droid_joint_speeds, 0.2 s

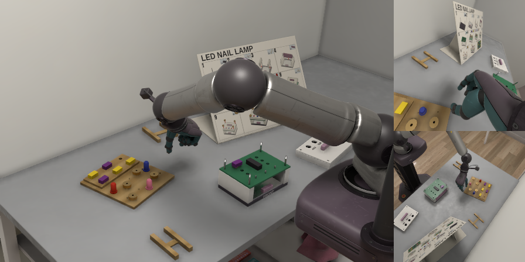R joints -57 66 -54 88 10 41 110, 611 89 105, 30 2 -96, 9 -100 0, 23, tips 15 21 124, 15 73 125, 6 44 74, -10 40 66, -21 39 60. Torso joints 702. Base. Camera -356 961 891, 62 -61 -49, -69 -73 3

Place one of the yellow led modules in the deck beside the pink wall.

[0.42, 0.37, 0.18, -1.04, -0.01, 0.47, -0.14, 0.76, 0.000, 0.000, 0.000, 0.000, 0.000, 0.000, 0.000, 0.000, 0.000, 0.000, 0.000, 0.000, 0.000, 0.000, 0.000, 0.000, 0.000, 0.000, 0.00]
